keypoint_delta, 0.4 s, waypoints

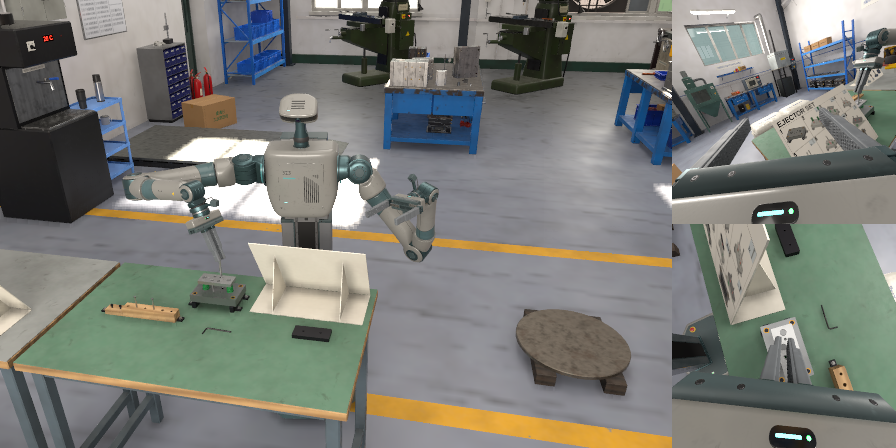R -432 966 1712, 34 91 -26, -60 0 -80, 11. L 163 818 1733, -72 7 -69, -68 13 72, 128. Base. Camera 2002, 0 44 90, 100 1 0

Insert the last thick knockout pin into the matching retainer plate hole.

R501507498493501491505501508 L500500500 B500500500
